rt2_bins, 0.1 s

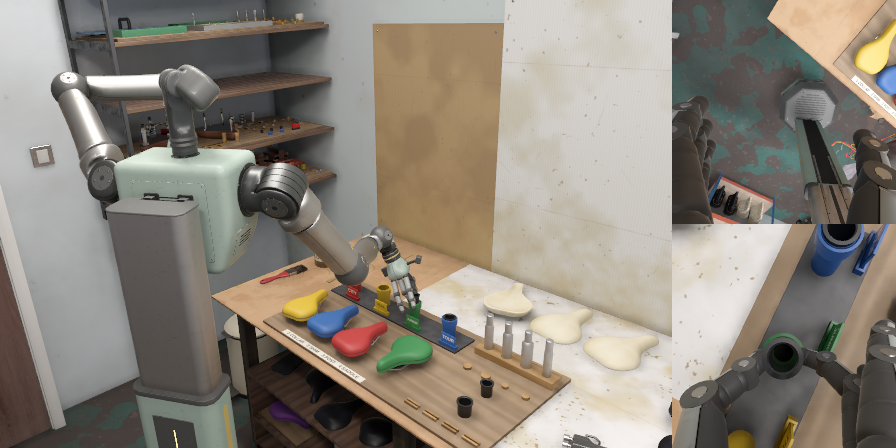R 583 -463 104, -5 -47 -88, -100 6 3, 22, tips 0 -22 144, 23 85 143, 0 18 146, -23 78 145. L 451 263 537, 0 0 -100, 0 -100 0, 126, tips 0 76 145, 23 -74 147, 0 -74 147, -23 -74 147. Base. Camera -1139 -769 1059, 88 29 -36, 29 -95 -5

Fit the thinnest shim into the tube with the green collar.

0 128 128 128 128 128 128 240 128 128 128 128 128 128 128 128 128 128 128 128 128 128 128 128 128 128 0 128 128 128 128 128 128 128 128 128 128 128 128 128 128 128
